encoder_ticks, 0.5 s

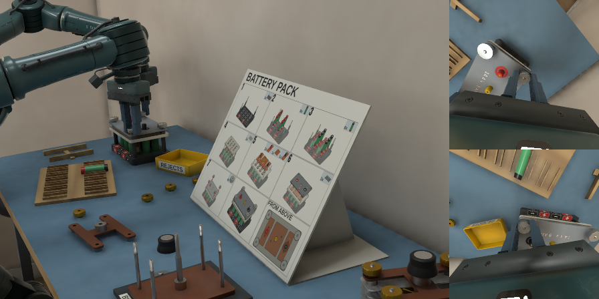R joints 101 5 -101 82 -78 82 -126, 453 46 97, 0 0 -100, -36 93 0, 23. L joints 111 32 -119 82 -70 76 158, 534 193 97, 0 0 -100, 91 42 0, 23. Torso joints 292. Base. Camera -33 -1374 485, 44 85 -29, 88 -48 -5
3194,2105,904,2977,1160,2984,611,23,3307,2412,690,2983,1257,2908,3846,23,292,0,0,2048

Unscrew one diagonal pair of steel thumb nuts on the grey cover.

3187,2107,914,2980,1151,2991,473,34,3313,2410,679,2984,1264,2900,3982,38,292,0,0,2048
